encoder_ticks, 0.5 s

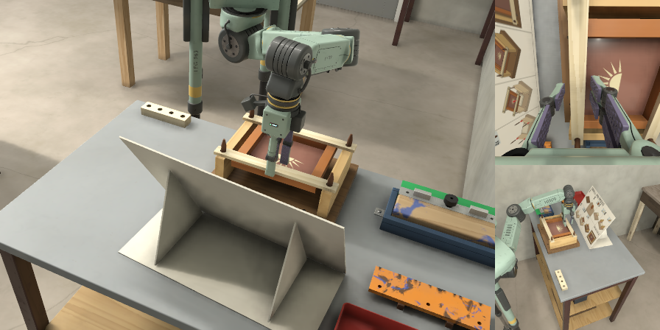R joints -45 107 76 79 75 106 80, 783 28 121, 0 -1 -100, -88 48 0, 42. Torso joints 574. Base. Camera 1633 -150 792, -78 11 -62, 9 99 6
1541,3263,2910,2944,2905,3259,2960,42,574,0,0,2048

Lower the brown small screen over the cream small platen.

1592,3350,2877,2804,2872,3346,3011,42,574,0,0,2048
